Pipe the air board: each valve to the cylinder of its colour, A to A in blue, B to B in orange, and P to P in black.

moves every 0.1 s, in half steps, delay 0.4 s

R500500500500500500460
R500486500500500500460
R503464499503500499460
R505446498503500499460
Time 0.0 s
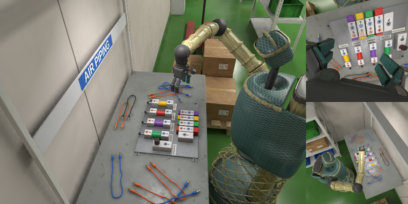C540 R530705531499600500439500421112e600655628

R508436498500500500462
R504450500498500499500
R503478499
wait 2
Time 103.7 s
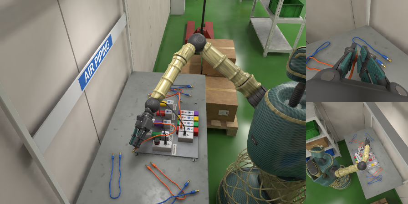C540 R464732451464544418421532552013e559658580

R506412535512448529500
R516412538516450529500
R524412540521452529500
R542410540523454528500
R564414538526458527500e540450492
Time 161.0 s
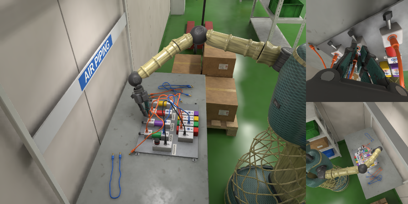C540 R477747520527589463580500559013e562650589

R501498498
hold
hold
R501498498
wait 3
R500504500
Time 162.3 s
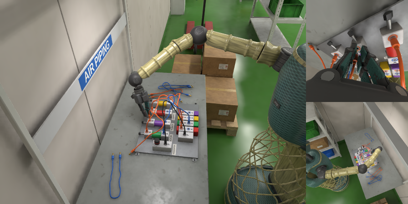C540 R477748520527589464580500559013e562651589

R502528496504500502500
R502534496505500503500
R502536496505500503500
R505540496506502506500
R504540497
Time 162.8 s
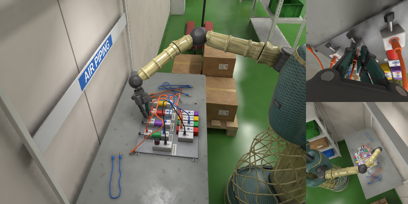C540 R478751520527589464580500559013e562652588

R501538498
R500526500503500499500
R499512502499500497500
R499506502499500497500
R499502502500500500500
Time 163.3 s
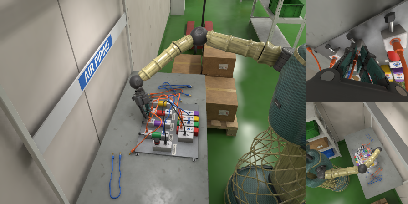C540 R478751519525590464581501559013e562652588

hold
hold
R500500500500500500537
R501498498502500501500
R503488495511500508500
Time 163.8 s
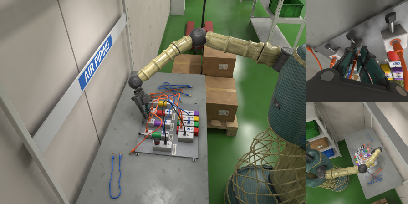C540 R477752520527589463581500559013e562653588

R504478493523500517500
R504474493530500520500e507432483
R504478493532500521500
R502482496529500522500
R502486496525500520500
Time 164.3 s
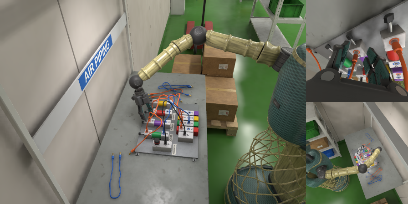C540 R478750519522593471581500559050e562646587

R502490496517500511500
hold
hold
R499502502500500500460
R502500501500500500460
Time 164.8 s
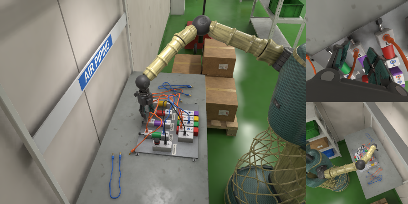C540 R478745518505600493581500559050e563632581

R501498498500500500460
R501498498500500500462
hold
hold
hold
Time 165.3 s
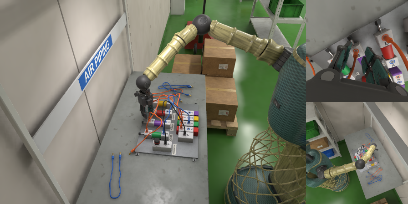C540 R478745518505600495581499559027e563630580

R499500502
R500504504
R501518503504500502500
R502532501504500505500
R502540501
R501546503504500500500
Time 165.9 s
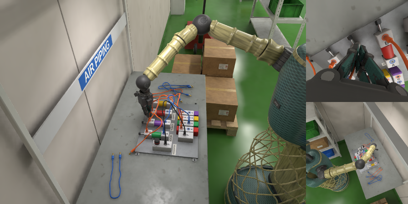C540 R478745518505600495581499559004e563630580

R500548504506500501500
R500540504504500500500
R501522503501500498500
R501508503499500497500
R501504503
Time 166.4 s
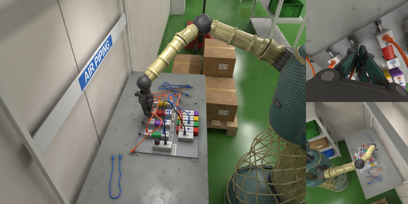C540 R478746518503600495581500559004e563630579

hold
hold
R502504501500500500540
R502504501500500500540
R500504500500500500540
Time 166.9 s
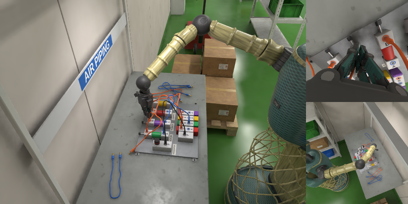C540 R478746519504600494581500559004e563630579

R501500498500500500522
hold
hold
R495486504500502500500
R489462512497506501500e509490516
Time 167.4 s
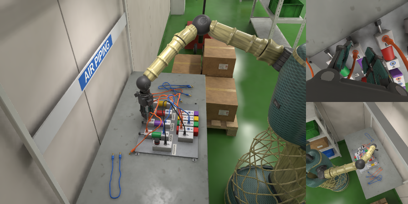C540 R478747519504600494581500559051e563630580

R485442515493514501480e516486529
R485434510487524500500
R487436502479536500500
R488442493474546498500
R490446488473550495500
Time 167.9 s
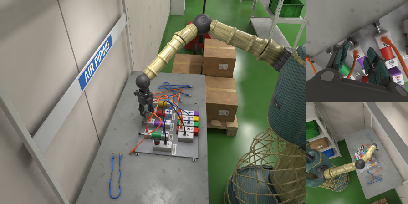C540 R477743520504600494582500557050e564629581

R491454484472552494500
R491458479471552491500
R493462478471552487500e514506533
R493466478470552484500
R493470478471552482500
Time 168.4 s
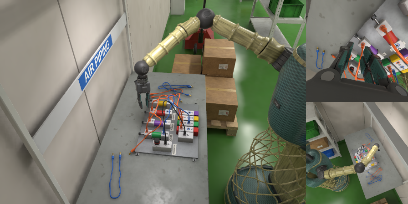C540 R473725520498596471598507518030e572624593

R493470476473550479500
R493472476474548477500
R493474474474548477500
R495474475473548474500
R495474475474548473500
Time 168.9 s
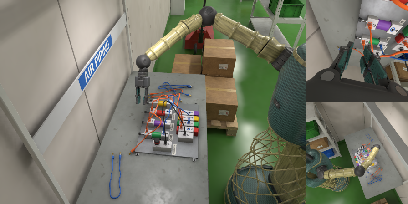C540 R471716515491586450596494472030e575625599

R495476475475546471500
R496478473474546468500
R496480473475546466500
R496478473478544465500
R496478473478542465500
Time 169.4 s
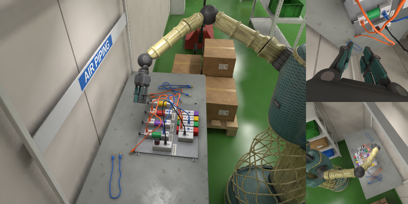C540 R469709508483575436569462438030e577623601

R496480473478542464500
R496484473478544464500
R496486473479544462500
R497486471479542462500
R495488470479542462500
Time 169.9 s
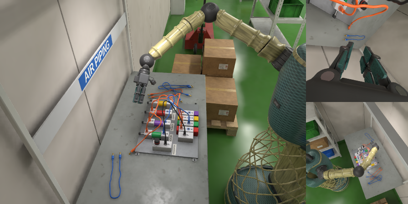C540 R468702500475564428516429431030e577618598

R497492471482542461500
R495492470482542461500
R496494469482542461500
R496500469485544460500
R494504468487544461500
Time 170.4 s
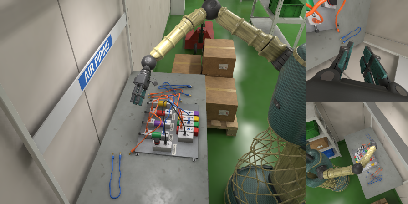C540 R466699493468560427467420449030e577613592

R494510465487544461500
R492516464488546462500
R490524463487548464500
R489532460489548465500
R486544459491548466500
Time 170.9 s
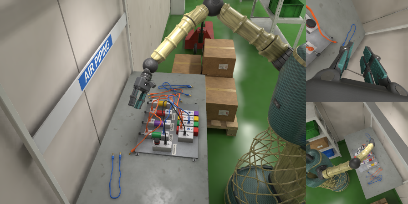C540 R465699484461562432422439489030e576601574

R483556455491550466500
R481572454492552468500
R480588453493550471500
R480600456495548475500
R482608461496546478500
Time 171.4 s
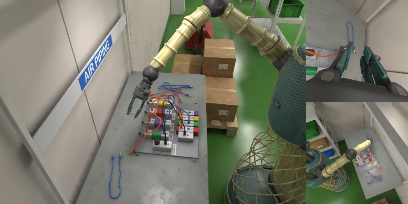C540 R461708473455570444411470534030e572596546

R487608468498542483500
R493604478500534487500
R498590490500524491500
R502570496500514496500
R504546502501508498500
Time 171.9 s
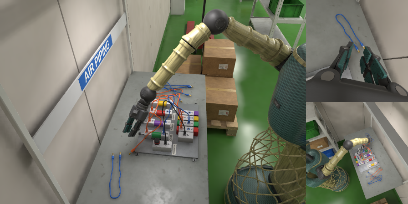C540 R456731463452578459429494570030e567606517

R502518501
hold
hold
hold
hold
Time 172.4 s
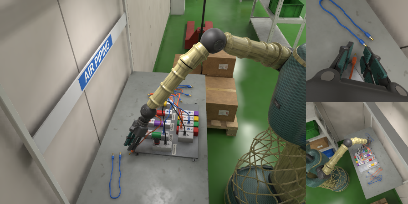C540 R455752460451581468445500583030e564620502

R500500500
R502500501
hold
R499500502
hold
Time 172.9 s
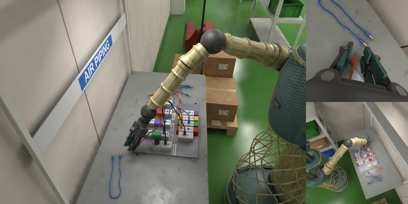C540 R455753459451581468445499583030e563620502

hold
R504516502497500501500
R506530506
R504532509
R503524504
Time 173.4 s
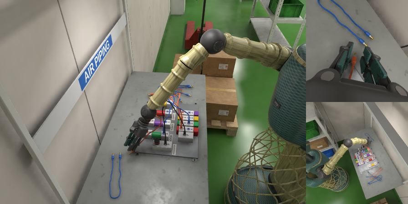C540 R455753460451581468445499583030e563620502

R503512499
R501504498499500502470
R502502501
R501502503500500500500
hold
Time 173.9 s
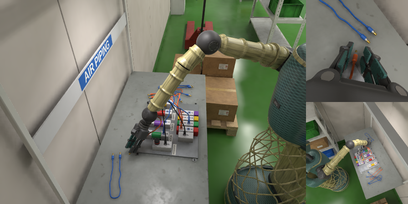C540 R456760461451581467445500583030e560624509

R501496498501498498500
R500482500504490493500
R502464501509480487500
R505450503515470481500
R509442505517462477500e522490450
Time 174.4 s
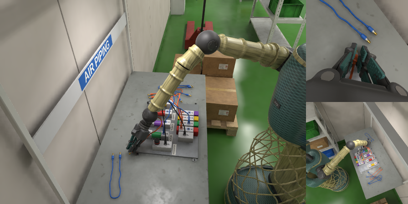C540 R456760461451581467444500583013e560625510

R511434513519454474500e507492490
R515426526522450471500e499490515
R523412537522450471500e499484522
R529404543520450475500
R535398553517454480500
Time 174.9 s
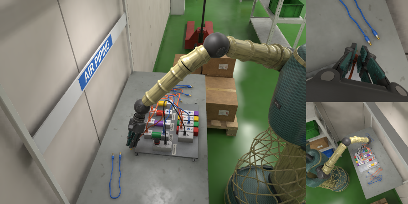C540 R457748462473590467425502566013e565621495

R540394562516460483500
R544394566515464485500
R548396568513468489500
R551398566510470490500
R554398565509472491500
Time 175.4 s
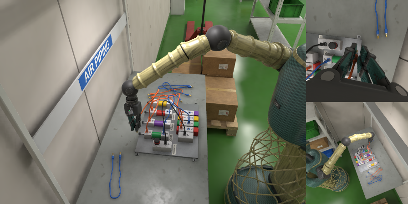C540 R465723474506598480405512528013e567614499

R557400564509474491500
R561400560508474493500
R567402553510470494500
R573404550510468494500
R582410546511464497500
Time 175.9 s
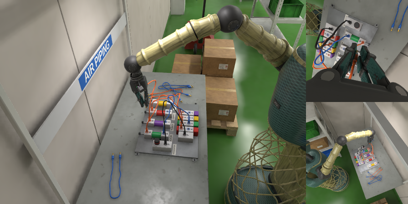C540 R479695492518598494402518502013e578595503

R592422544512458499500
R602454543512452502500
R605490542512448504500
R597534543509446509500e589442511
R587570541506448514500e575454517
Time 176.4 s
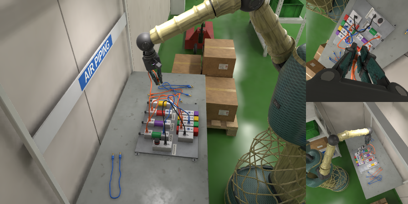C540 R499670506521597509406523474013e597573506

R576592540504454518500e555468516
R564600536501458519500
R557606530499462520500
R550612529498466521500
R542616527498472521500
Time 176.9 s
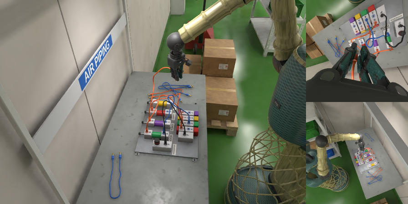C540 R525677518503597524426519435013e622556507

R533618522497476519500
R525622518498478517500
R518624517497484514500
R510620512497490510500
R502610510499494506500
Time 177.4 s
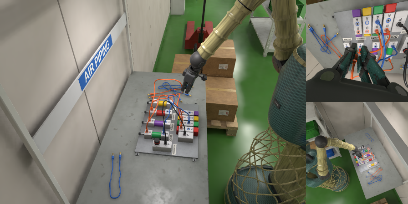C540 R540711527475595519451505413013e620557508

R496588507500496504500
R493560505
R496530503
R500508500
hold
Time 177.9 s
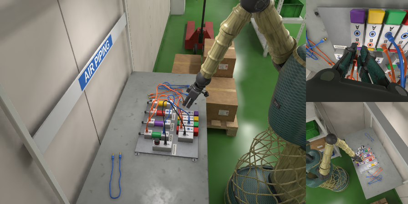C540 R542742530465593515460500408013e596576498

hold
hold
hold
hold
Re496496516
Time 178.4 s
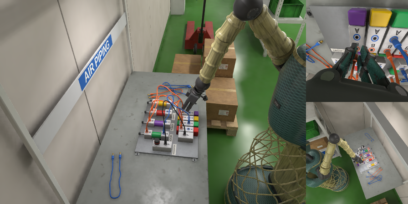C540 R541746531465593515460500408013e593580497

Re495494527
Re495494527
Re497494528
Re497494528
Re497496528
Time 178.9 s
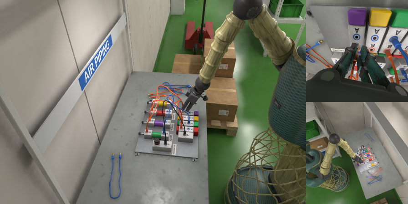C540 R541746531465593515460500408013e593579499

Re495494527
Re494496528
Re495496531
Re497496532
Re496496534
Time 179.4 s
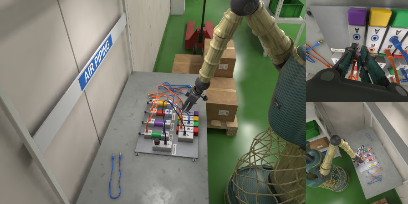C540 R541746531465593515460500408013e591577507

R500500500503500504500e495498527
R500502500507500508500e495504504
R503504499507500508500
R501506498504500505500
R500510500
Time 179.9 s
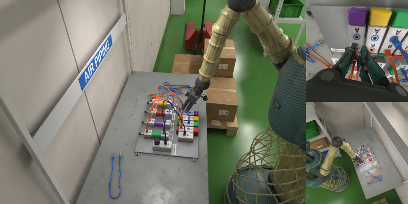C540 R541746531465592515460500408013e590577514

R500514500
R501514498
R501516498499500497500
R500520500
R500530500497500496500
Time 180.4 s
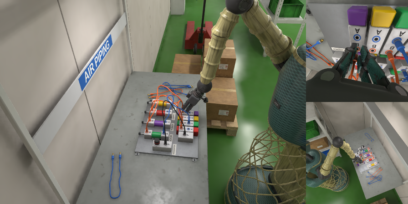C540 R541748531461590519460501409013e589578514

R499536502497500494500
R499536502497500489500
R497540501496500486500
R499540502
R500534500495500488500
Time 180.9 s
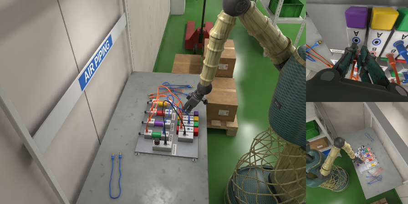C540 R541751531460589519459501409013e585582516

R502518501497498494500
R503508499499498497500
R503502499501500498500
R503500499
hold
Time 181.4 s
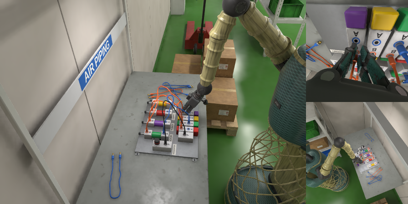C540 R541751531460590519460501408013e585582516

R503500499498500499500
hold
hold
hold
hold
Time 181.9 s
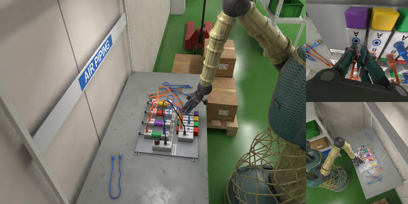C540 R541751530460590519460502408013e586582514

R502500501500500500537
R500498500499500497500
R497490501494500486500
R495482502488500476500
R492478502485500472500
R494480503486502470500
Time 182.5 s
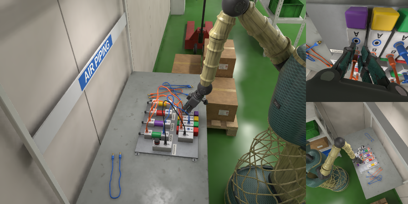C540 R541751531460590519460501408027e585582515

R495484502486500470500
R494486499485500472500
R495492502491500482500
hold
hold
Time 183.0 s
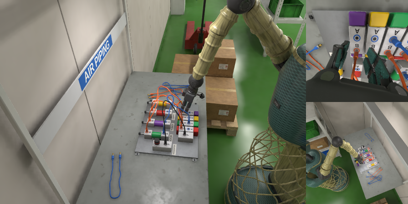C540 R540746531482598508460500409050e590578512

R501500498
R501500498500500500460
R500500500500500500460
R500500500500500500460
R500500500500500500464
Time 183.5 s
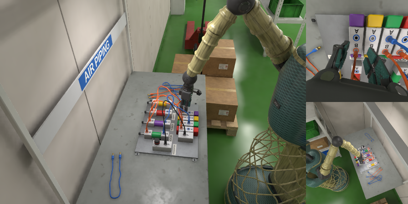C540 R539745531493600503460500408050e589578511

hold
hold
R503500499
R505502498
R505512498
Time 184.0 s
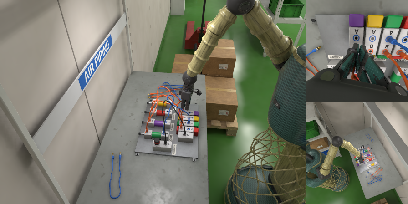C540 R539745531493600503460500408004e589579511

R505526498497500496500
R505538498497500494500
R503544499498500492500
R500546500
R495504502500500500500
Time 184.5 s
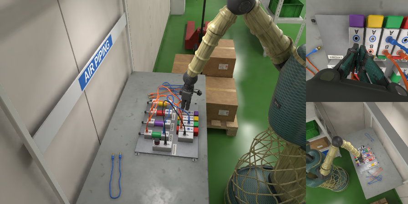C540 R539745531492600503460500408004e589579512

hold
hold
hold
hold
R500502500
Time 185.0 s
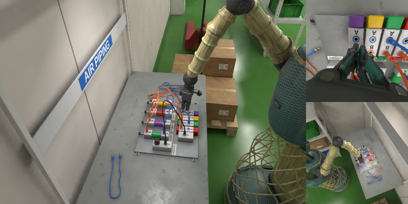C540 R539746531492600503460499408004e589579513

hold
R501508498499500497500
R504520497498500495500
R505532498498500495500
R504540497497500494500
R503544499496500491500
R505544498
hold
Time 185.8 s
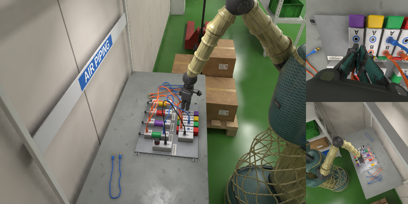C540 R539746531493600503460500408004e588579513

R504544497
R503544499
R504544497
R504536497498500492500
R504518497498500495500
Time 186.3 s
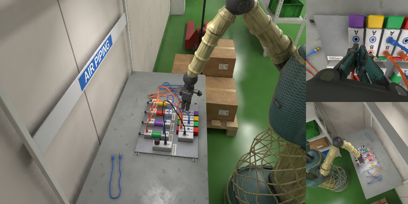C540 R540746531492600502460499409004e588579513

R505506498499500497500
hold
R504506497
hold
hold
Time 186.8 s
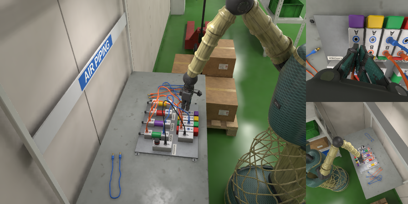C540 R540746531493600503459499409004e588579513

R503506499501500498540
R503506499500500500540
R503506499498500499540
R503506499499500497540
R503506499499500497540
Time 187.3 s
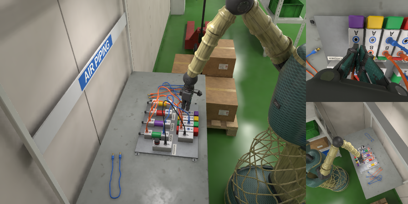C540 R540746531493600503459500409004e589579513

R501504498500500500536
hold
hold
R506488497
R515466492499500497500
